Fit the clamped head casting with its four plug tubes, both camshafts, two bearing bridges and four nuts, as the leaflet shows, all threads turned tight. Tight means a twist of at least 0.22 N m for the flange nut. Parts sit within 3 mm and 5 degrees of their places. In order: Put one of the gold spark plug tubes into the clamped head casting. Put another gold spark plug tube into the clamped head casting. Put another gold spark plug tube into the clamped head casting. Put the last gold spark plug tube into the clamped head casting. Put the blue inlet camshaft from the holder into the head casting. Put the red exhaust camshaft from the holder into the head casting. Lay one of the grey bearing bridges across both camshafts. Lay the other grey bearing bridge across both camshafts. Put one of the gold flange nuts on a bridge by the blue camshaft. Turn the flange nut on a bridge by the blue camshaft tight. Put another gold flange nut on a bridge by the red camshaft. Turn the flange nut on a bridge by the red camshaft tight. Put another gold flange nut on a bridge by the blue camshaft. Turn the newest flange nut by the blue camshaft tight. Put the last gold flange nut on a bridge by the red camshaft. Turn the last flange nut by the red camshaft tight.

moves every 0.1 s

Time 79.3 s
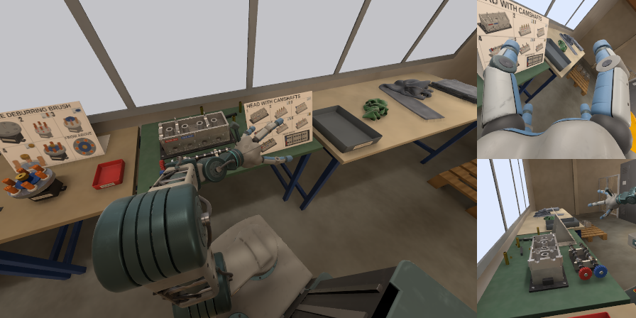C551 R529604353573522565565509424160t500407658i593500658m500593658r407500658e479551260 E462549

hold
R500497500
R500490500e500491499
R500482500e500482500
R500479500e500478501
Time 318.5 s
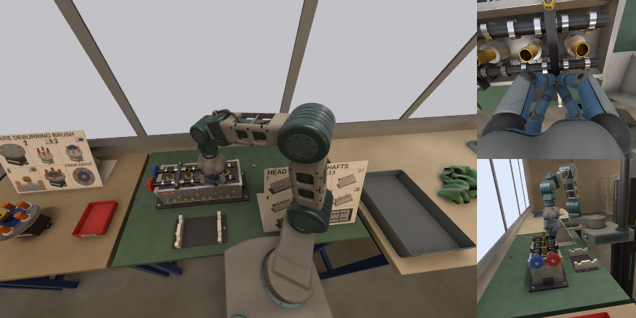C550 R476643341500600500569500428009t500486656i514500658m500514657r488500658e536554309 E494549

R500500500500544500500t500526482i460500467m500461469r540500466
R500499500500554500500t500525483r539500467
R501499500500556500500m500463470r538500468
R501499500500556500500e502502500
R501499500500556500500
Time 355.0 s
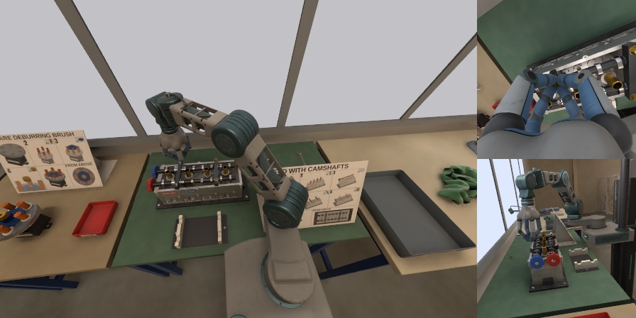C550 R433635367494600505551507414008t500486656i513500657m500514657r486500657e500568324 E494549

R491505498495486494500
R494506499497489496500
R496506499498492498500
R499505500499494499500
hold
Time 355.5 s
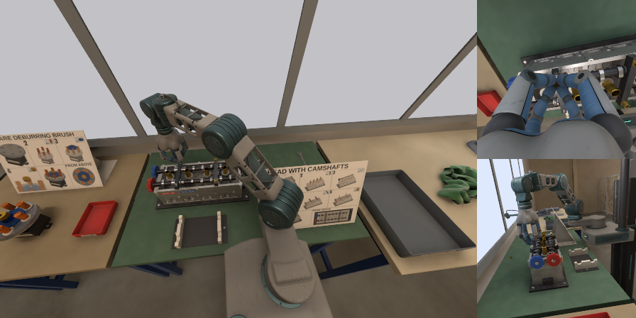C550 R431638366500600500565500424008t500486656i513500657m500514657r486500657e492572327 E494549

hold
hold
R500500500
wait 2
R500502500500498500500
R500505500500496500500
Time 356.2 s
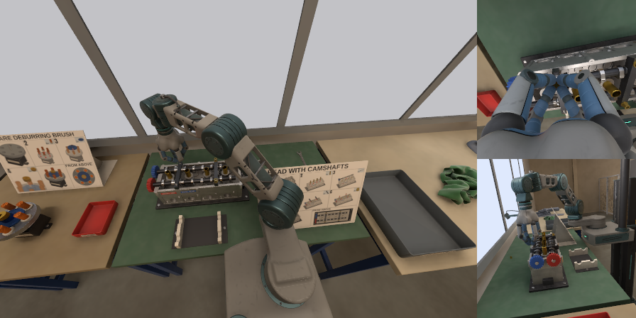C550 R431639366500600500566500425008t500486656i513500657m500514657r486500657e492572327 E494549

R500507500500496500500
R501507499
R501505499
R500504500
R500503501
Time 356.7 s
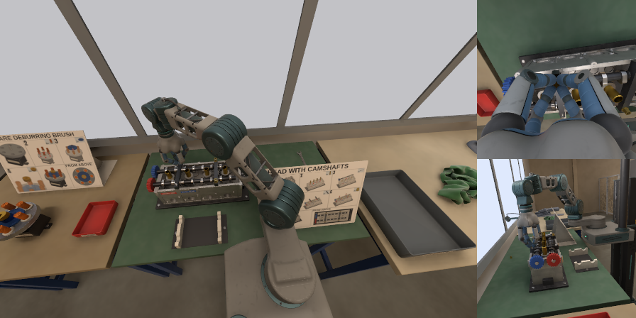C550 R431642366500600500568500427009t500486657i514500657m500514656r486500657e492573328 E494549

R500502500500504500500
R500502500500523500500
R500502500500544500500e499501501
R500502500500554500500
R499502500500556500500
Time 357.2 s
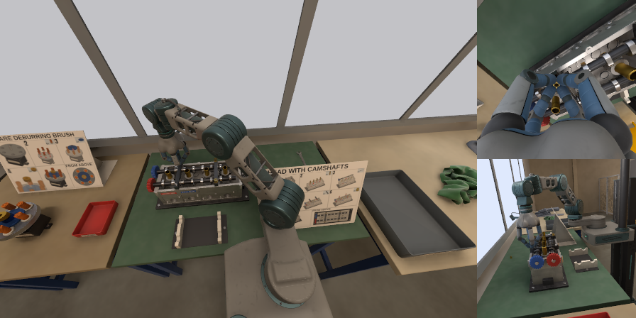C550 R431643366500600500531500405008t500486657i514500657m500514656r486500656e492573328 E494549

R499502500500557500500
R499502499500557500500
R498502499499556500500
R498502499499556500500
R498502498500556500500
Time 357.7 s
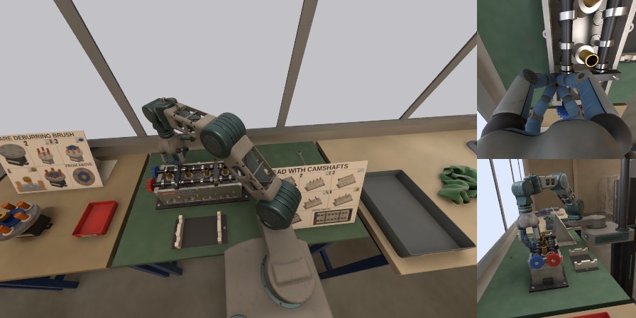C550 R431643366500600500425500434008t500486657i514500657m500513656r486500656e491571327 E494549

R499501498500556500500
R499502498500556500500e498500499
R499502498500556499500t500508497i485500492
R500501499500557500500
R500502499499557500500
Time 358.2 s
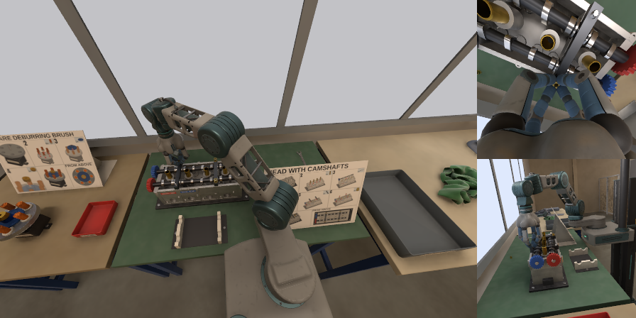C550 R431642366500600501405500532008t500486657i514500657m500513656r486500657e490569326 E494549

R500502500499556500500
R500502500500556500500
R500502500500556500500
R499502501500556500500
R499502501500556500500
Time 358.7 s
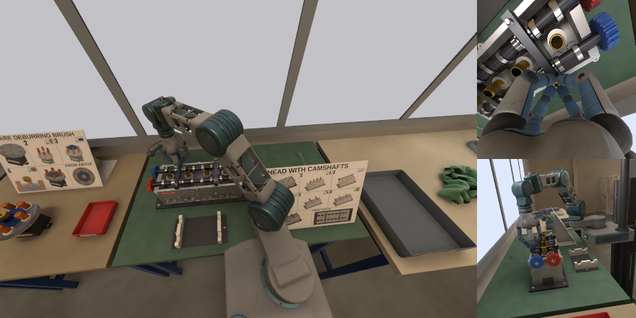C550 R431642367500600500480500598008t500486657i514500657m500513656r486500656e489568325 E494549

R499502501500557500500
R499502500500557500500e498499500
R498502500500556500500
R499502500501556500500
R499502499501557500500
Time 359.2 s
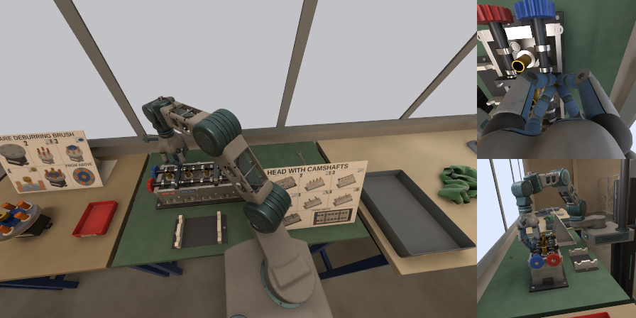C550 R431643366500600500576500565008t500486657i514500657m500514656r486500657e487567324 E494549

R499502499500557500500
R500502500500556500500
R500502500500556500500
R500502500500553500500
R500502500500533500500
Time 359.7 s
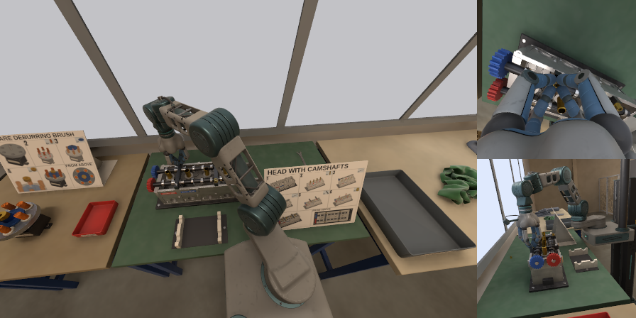C550 R431643366500600500595500468008t500486657i514500657m500514656r486500656e486565322 E494549

R500502500500512499500
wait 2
Rt500506497i488500494m500490495r511500495
Rt500502499i496500498m500497498r504500498
Rt500499500i501500500m500501500r499500500
Rt500497500i503500500m500503500r497500500
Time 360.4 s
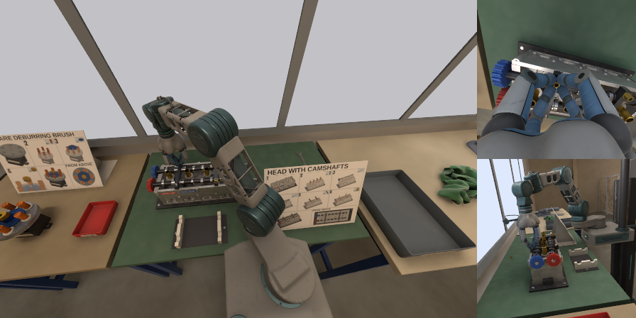C550 R431643366500600500591500459010t500486657i514500657m500514656r486500657e486565322 E494549

Rt500495500i505500500m500505500r495500500
Rt500493500i506500500m500507500r493500500
Rt500495500m500505501r495500500
hold
R500499500500496500500
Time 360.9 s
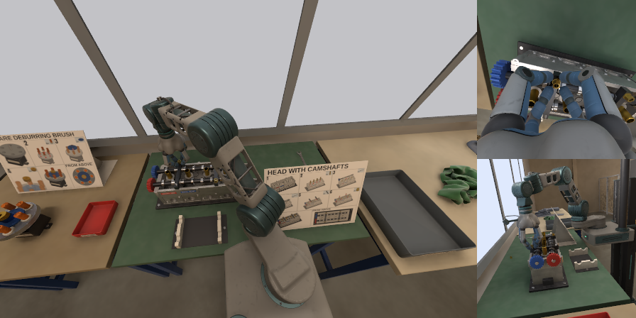C550 R431643366500600500591499459024t500478657i521500657m500522657r478500657e486565322 E494549

R500499500500477500500
R500499500500456500500
R500499500500446501500e506503505
R500500500500444501500
R501500500500444500500
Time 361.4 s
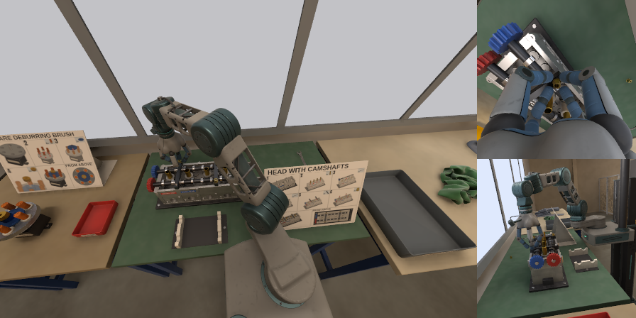C550 R431643366500600500594500533025t500478657i521500657m500522657r478500657e487566323 E494549

R500500500500444500500
R500500500499444500500
R501500500499445500500
R500500500500445500500
R500499500500444500500
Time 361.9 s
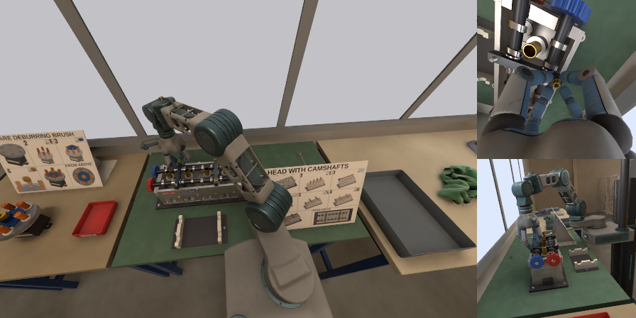C550 R431643366500600500518500598025t500478657i521500657m500522657r478500657e489567324 E494549

R500499500500444500500
R500500500500444500500
R500501500500444500500
R500500500500444500500e503506504
R500500500500445500500
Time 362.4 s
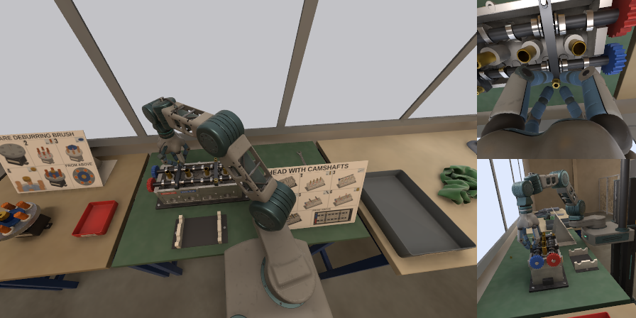C550 R431643366500600500423500564025t500478657i521500657m500522657r478500657e490569326 E494549

R501500500499445500500
R500500500500444500500
R500500500500444500500
R500500500500444500500
R500500500500445500500
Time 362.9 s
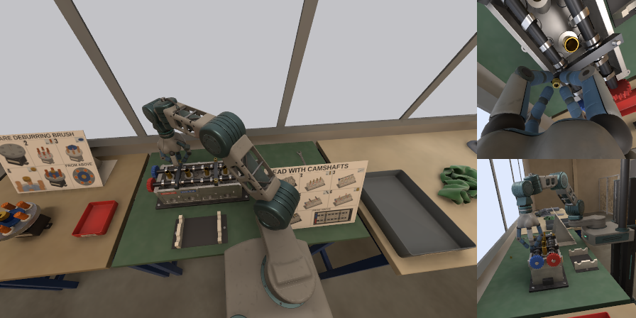C550 R431643366500600500403500475025t500478657i521500657m500522657r478500657e491571327 E494549

R500500500500445500500
R500500500500444500500
R500500500500444500500
R500500500500444500500
R500500499500444500500
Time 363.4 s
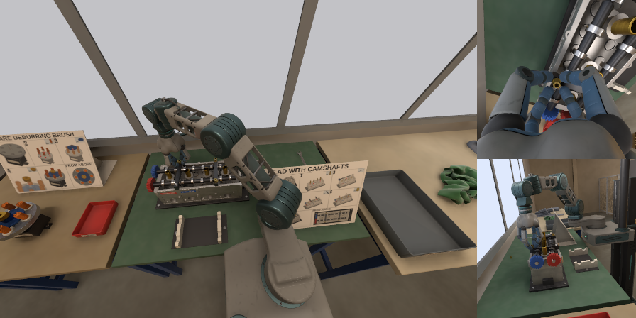C550 R431643366500600500484500401025t500478657i521500657m500522657r478500657e491572328 E494549

R500500500500445500500t500505500i496500500m500495500r504500500
R501499500500445500500e503505501
R501499500500448500500t500505500i496500500
R500500500500467501500t500505500i495500500m500495500r504500500
Rt500505500m500495500
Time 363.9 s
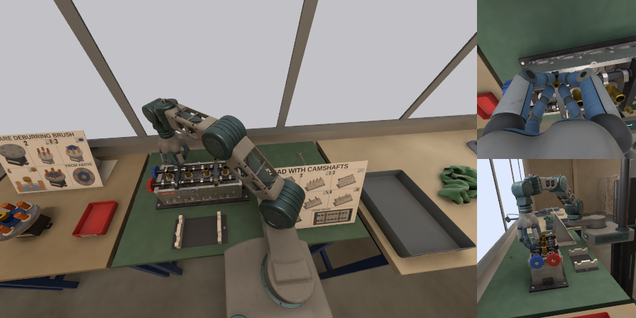C550 R431643366500600500568500426014t500484657i517500657m500517657r482500657e492574328 E494549

R500500500500499500500t500505500i495500500m500495500r504500501
Rt500500499i501500500m500500499r504500501
R500500500500500500500t500500499m500500499r502500500
R500500500500504500500t500512494i483500491m500483491r515500492
R500500500500523500500t500522488i468500479m500468480r528500480
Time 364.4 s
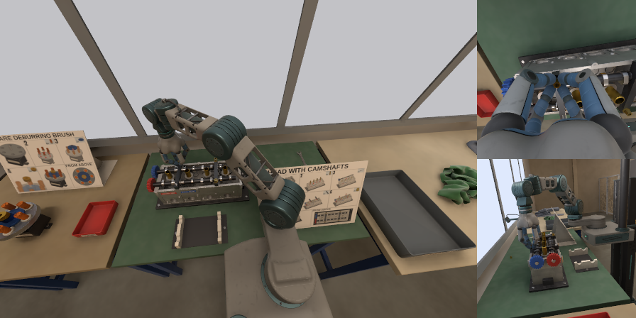C550 R431643366500600500568500427011t500485657i517500658m500516657r485500658e492574328 E494549

R500500500500544500500t500522488m500469480r528500480
R500500500500554500500t500522487i469500479m500468478r529500479
R501499500500556500500t500524485i465500475m500464474r532500476
R500499499500556500500t500526483i462500471m500461470r535500472e499499500
R500499499500556500500t500527481i461500469m500460468r537500470
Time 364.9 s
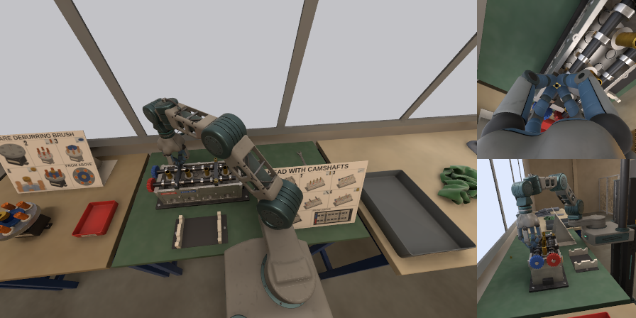C550 R431643366500600500489500401006t500488657i514500657m500514657r487500656e492573328 E494549

R500499499500556500500
R500499499500556499500
R500499499500556499500
R500499499500556500500
R500499500500555500500
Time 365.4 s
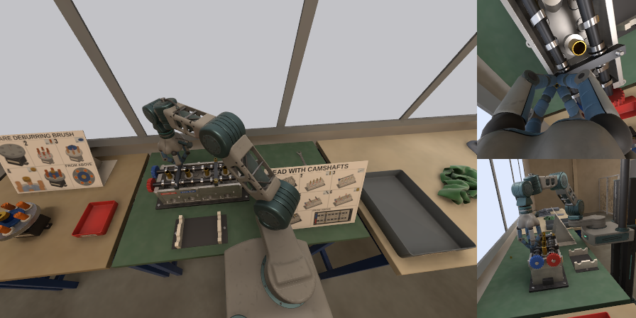C550 R431643366500600500404500471006t500488657i514500657m500513657r487500656e491570327 E494549

R499499500500555500500e499500500
R499499500501556500500
R499499500501556500500
R499499500500556500500
R499499500500556500500
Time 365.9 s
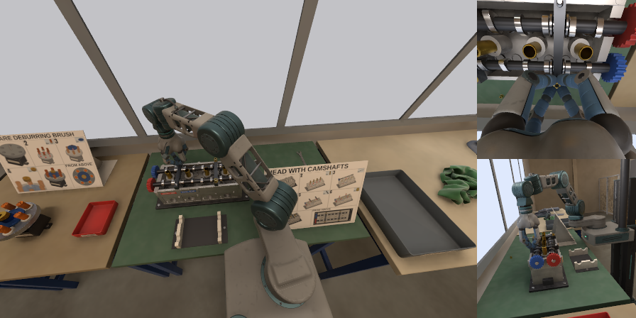C550 R431643366500600500427500568006t500488657i514500657m500513657r487500656e490569326 E494549

R499499500500556500500
R499499500500556500500
R499499501501556500500
R500499501501556500500
R500499501500556501500
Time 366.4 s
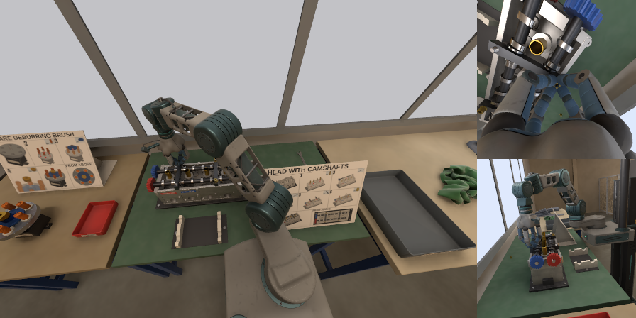C550 R431643366501600500523500597006t500488657i514500657m500514657r487500656e488567324 E494549

R500499501500556501500e500499500
R500499501501556500500
R500499501500555500500
R500500501500556500500t500526483r537501469
R500500500500556500500t500520488i469501479m500468478r530501479
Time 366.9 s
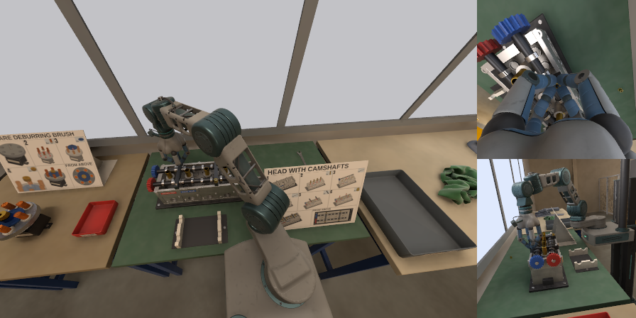C550 R431643366500600500596500528006t500488656i514500657m500514657r487500656e487566323 E494549

R500499500500556500500t500507496i489500494m500488494r511500494
R501499500500552500500t500499500i501500500m500501500r499500500
R501500500501532500500t500497500i503500500m500503500r497500500
R500500500500511500500t500496500i505500500m500505500r495500500
R500500500500502500500t500493500i506500500m500507500r493500500
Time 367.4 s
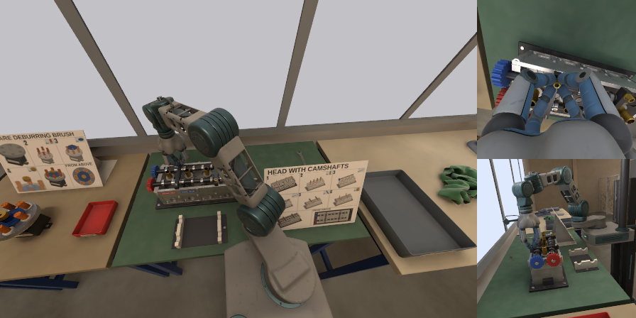C550 R431643366500600500591500459013t500485657i517500657m500517658r484500657e486565322 E494549

Rt500493500i506500500
Rt500496500i503500500m500503500r497500500
R501500500500496500500
R501500500500476500500
R501499500500456500500
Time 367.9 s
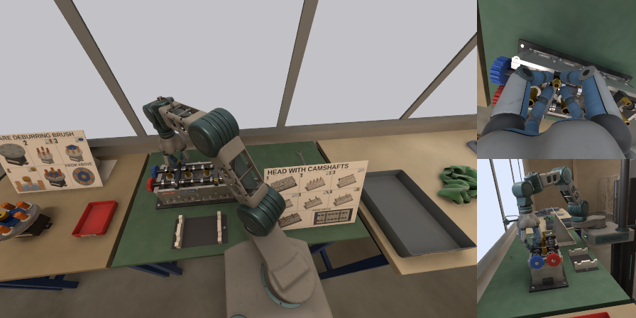C550 R431643366500600500594500465024t500479657i522500657m500522658r479500657e487565322 E494549

R500499500500446500500e504504506
R500500500500444500500
R500500500500444500500
R500500500500444500500
R500500500500444500500
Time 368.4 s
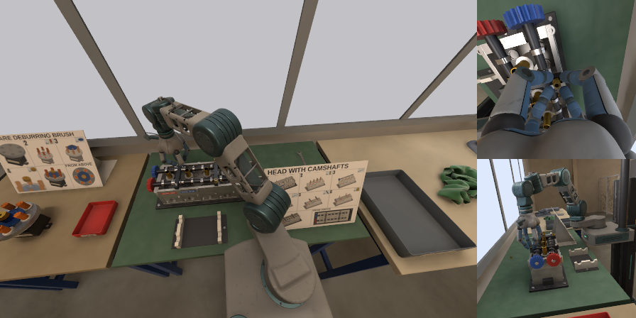C550 R431643366500600500579500561024t500479657i522500657m500522658r479500657e488566324 E494549

R501500501499445500500
R500500500499444500500
R500500500500444500500
R500500500500444500500
R501500500500445500500
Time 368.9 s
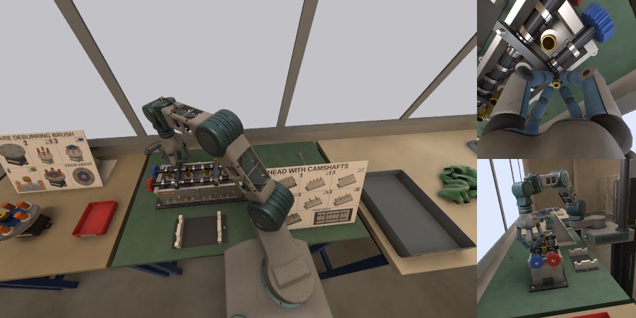C550 R431643366500600500476500597024t500479657i522500657m500522658r479500657e489568325 E494549

R500500500500445500500
R500499500500444500500
R500500499500444500500
R500500500500444500500e503506504
R500500500500444500500
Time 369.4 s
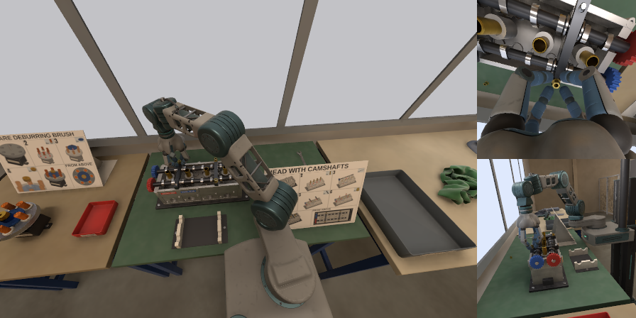C550 R431643366500600500404500527024t500479657i522500657m500522658r479500657e491570326 E494549

R501500500500445500500
R500500500500445500500
R499500500500444500500
R500500500500444500500
R501500500500444500500
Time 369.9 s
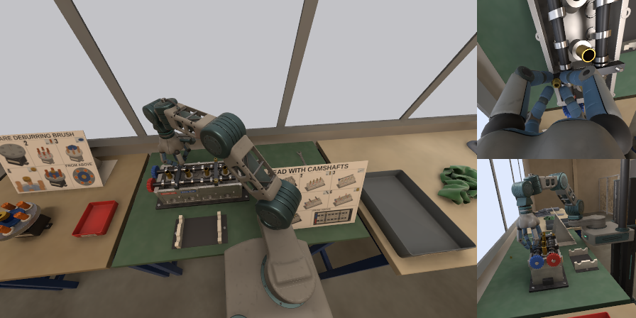C550 R431643366500600500429500430024t500479657i522500657m500522658r479500657e491572327 E494549

R500500500500444500500
R500500500500445500500
R500500500500445500500
R500499500500444500500t500504500i495500500m500495500r504500500
R500500500500444500500
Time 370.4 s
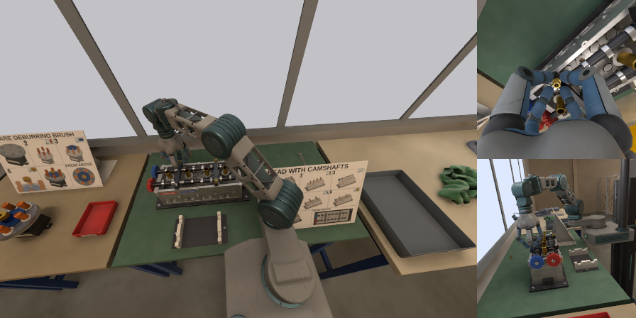C550 R431643366500600500525500403023t500479657i521500657m500521658r479500657e491573328 E494549

R500500500500448500500t500504500m500495500e502506501
R500500500500468500500t500504500i495500500m500494500r504500500
R501500500500489500500t500504500i495500500m500494500r504500500
Rt500504500i495500500r504500500
Rt500499500i498500500m500500499r504500500
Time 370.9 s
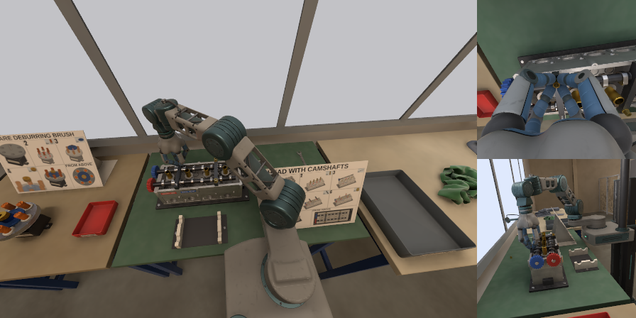C550 R431643366501600500569500427011t500484658i515500658m500515659r485500657e492574328 E494549

R500500500500504500500t500506497i491500495m500489494r508500496
R500500500500523500500t500517490i475500484m500473483r524500485
R500500500500544500500t500526483i463500471m500461470r536500472
R500500500501554500500t500527482i461500468m500459467r538500469
R500499500501556500500
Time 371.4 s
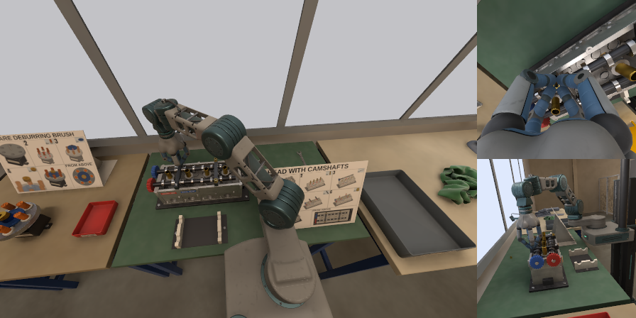C550 R431643366501600500531500405007t500487656i513500657m500513657r487500657e491573328 E494549

R500499500500556500500m500460468
R500499500500556500500
R500499500500556500500
R500499500500556500500
R500499500500556500500e500498499
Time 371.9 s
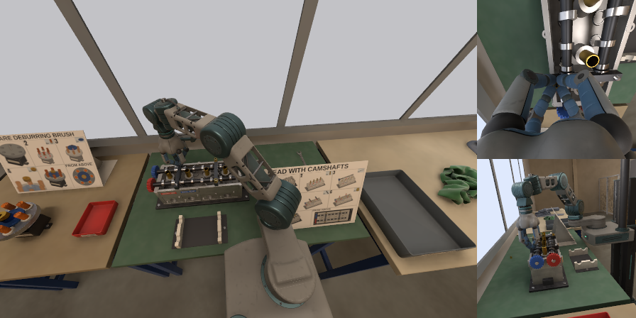C550 R431643366500600500425500434007t500487656i513500657m500513657r487500656e491571327 E494549

R500499500501556500500
R500499500501556500500
R500499500500556500500
R500499500500556500500
R500499500500556500500
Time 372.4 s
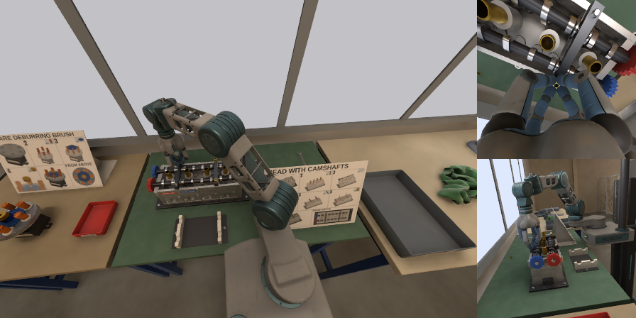C550 R431643366500600500406500533007t500487656i513500657m500513657r487500656e490569326 E494549

R500499500500555500500
R500499500500555500500e499500500
R500499500500556500500
R501499500500556500500
R500499500500556500500
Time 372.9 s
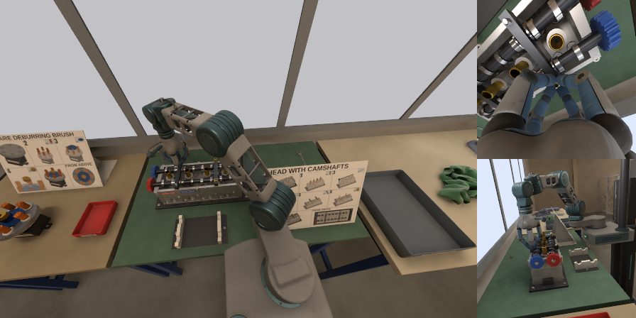C550 R431643366500600500471500596007t500487656i513500657m500513657r487500656e489568325 E494549

R500499500500556500500
R500499500500556500500
R500499500500556500500
R500499500500555500500
R500499500501555500500t500525483r538500468
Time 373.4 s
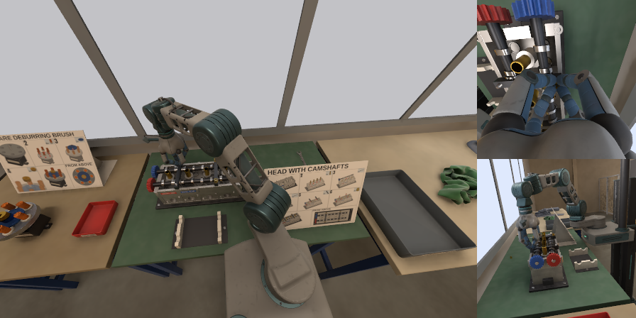C550 R431643366501600499576500565007t500487656i513500657m500513657r487500656e488567324 E494549

R500499500501556500500
R500499500500556500500t500519488i469500478m500468478r531500478e500498499
R500499500500556500500t500507497i489500494m500488494r511500494
R500499500501552500500t500499500i501500500m500501500r499500500
R500499500501533500500t500497500i503500500m500503500r497500500
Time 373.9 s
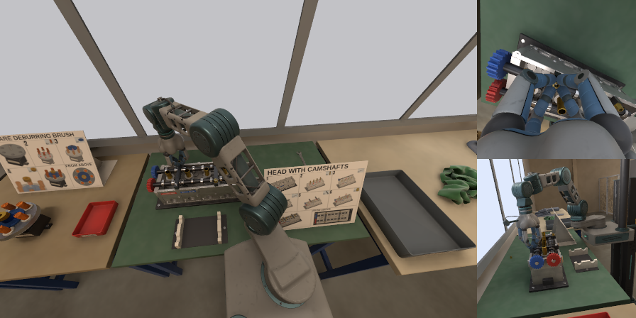C550 R431644366500600500595500468009t500486657i514500657m500514658r486500657e486565322 E494549

R500500500t500495500i505500500m500505500r495500500
Rt500493500i506500500m500507499r494500500
Rt500495501r494500500
R500500499500496500500m500503500r497500501
R500500500500477500500r499500500
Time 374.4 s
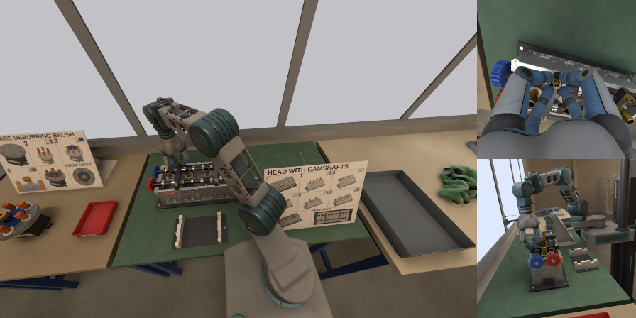C550 R431644366500600500592500461024t500478657i521500657m500522657r479500657e486565322 E494549

R500499500500456500500
R501499500499446500500
R501500500499444500500
R500500500500444500500
R500500499500444500500
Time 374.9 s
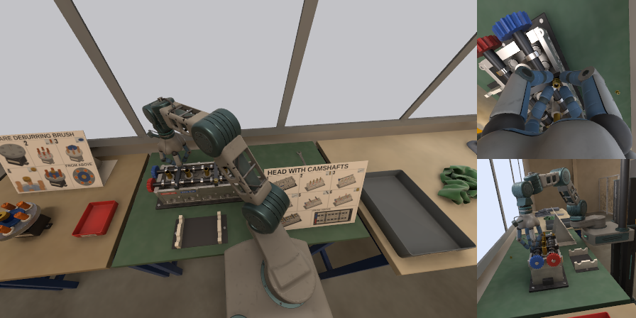C550 R431643366500600500585500552024t500478657i521500657m500522658r479500657e488566323 E494549

R500500500500444500500
R500500501499444500500e505506505
R500500500499444500500
R501500500500445500500
R500500500500445500500
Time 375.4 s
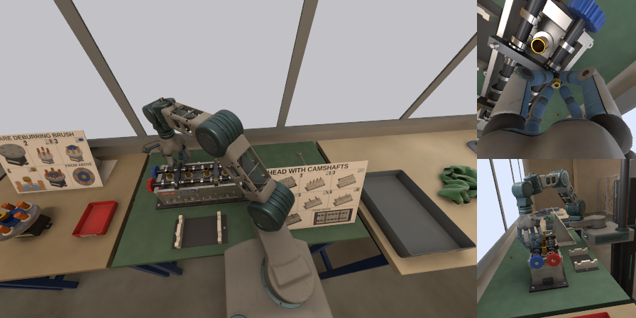C550 R431643366500600500497500600024t500478657i521500657m500522658r479500657e489568325 E494549

R500500500500444500500
R500500500499444500500
R500500500499444500500
R500500500500444500500
R500500500500445500500
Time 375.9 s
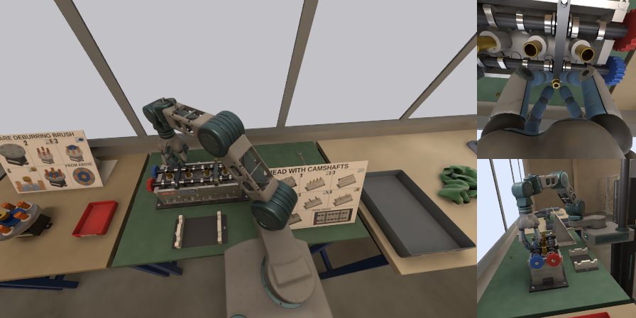C550 R431644366500600500412500547024t500478657i521500657m500522658r479500657e490569326 E494549

R500499500500445500500
R500500500500444500500
R500500500500444500500e503506502
R500500500500444500500
R501500500500445500500
